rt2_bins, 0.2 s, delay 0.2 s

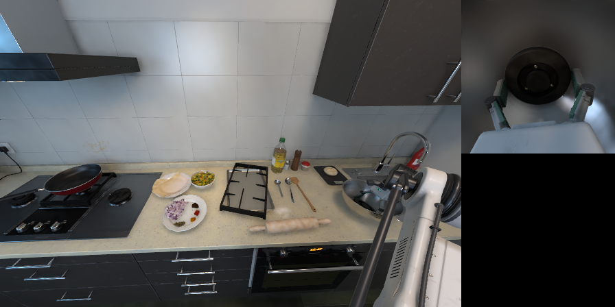R 624 -574 30, 0 34 -94, 100 0 0, 114. Base. Camera 70 196 726, 86 -3 -51, -4 -100 0

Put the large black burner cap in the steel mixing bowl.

0 128 128 127 128 128 128 0 128 128 128
